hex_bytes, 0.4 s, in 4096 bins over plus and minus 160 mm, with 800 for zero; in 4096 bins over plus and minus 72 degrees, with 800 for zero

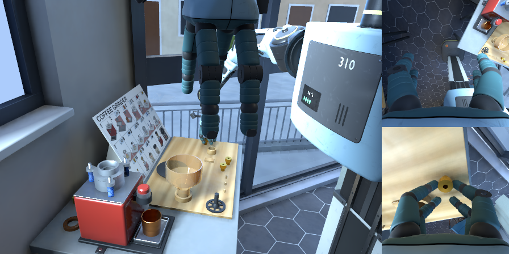R 103 577 1123, 9 99 -5, 48 0 88, 23, tips 18 -19 131, 19 20 131, -19 16 131, -19 -16 131. L 28 99 293, 0 100 0, -17 0 99, 112, tips 19 66 131, 19 -66 131, -19 -66 131, -19 66 131. Base. Camera 605, 1 42 91, 100 -3 0

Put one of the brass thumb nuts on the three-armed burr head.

7FA7FC7C2800800800F4D8008677EC80077A7D480077E7CB8008827CB800800800800800800000800800800800800800800800800800800800800800800
